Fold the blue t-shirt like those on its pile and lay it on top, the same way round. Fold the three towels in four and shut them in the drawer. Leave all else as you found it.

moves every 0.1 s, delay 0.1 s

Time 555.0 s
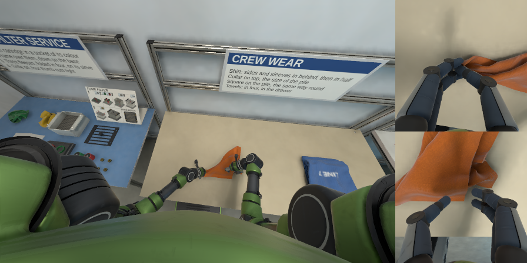C560 R563739306501600500600499500039t500471645i512527647m488527646e553655229 L504749305502598521599494515000t500496642i512496647m488504642e433653237 E506560

hold
hold
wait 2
R499500498
R498502496500501500500
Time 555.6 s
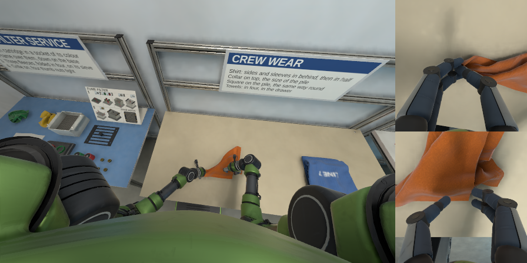C560 R560740305500600500600500498039t500471645i512527647m488527646e553655228 L504749305502598521599494515000t500496642i512496647m488504642e433653237 E506560

R495504494500502500500
R494506492
R492509490500503500500
R492512489500503500500
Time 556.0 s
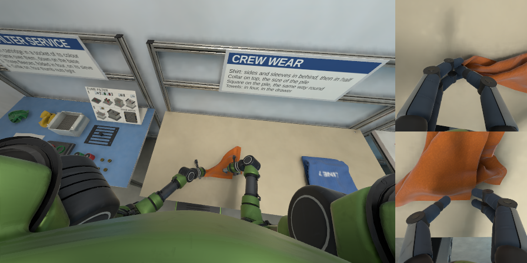C560 R559741304500600500600500497039t500471645i512527647m488527646e552655226 L504749305502598521599494515000t500496642i512496647m488504642e433653237 E506560

R493516490500503500500
R494518491
R496517493
R498515496500501500500
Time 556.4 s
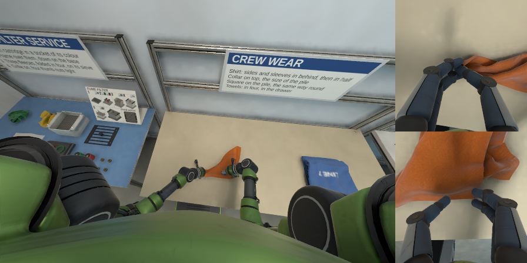C560 R557746301500600500600500494039t500471645i512527647m488527646e552654224 L504749305502598521599494515000t500496642i512496647m488504642e433653237 E506560

R499511498
R499508499
hold
R500502499
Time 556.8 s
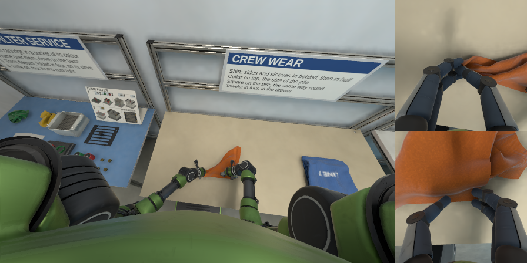C560 R556750300500600500600500493039t500471645i512527647m488527646e552654225 L504749305502598521599494515000t500496642i512496647m488504642e433653237 E506560

hold
hold
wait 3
R500501500
hold
